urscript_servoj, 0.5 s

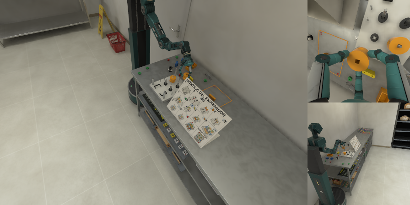R joints -6 47 74 -18 -64 -162, 733 20 157, 33 -8 -94, -92 22 -34, 52, tips 0 -36 152, 30 17 152, -29 17 152. Torso joints 680. Base. Camera 1411 -731 1005, -52 33 -79, 50 86 3
servoj([-0.1035, 0.8127, 1.2991, -0.3228, -1.1148, -2.8207])
rq_move(165)
set_thumb([0.000, -0.036, 0.152])
set_index([0.030, 0.017, 0.152])
set_middle([-0.029, 0.017, 0.152])
set_torso([0.680])
set_base([0.000, 0.000, 0.0000])

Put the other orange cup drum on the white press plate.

servoj([-0.0185, 0.7338, 1.3635, -0.3678, -1.1046, -2.7758])
rq_move(191)
set_thumb([0.000, -0.025, 0.149])
set_index([0.014, 0.012, 0.147])
set_middle([-0.015, 0.012, 0.148])
set_base([0.000, 0.000, -0.0002])
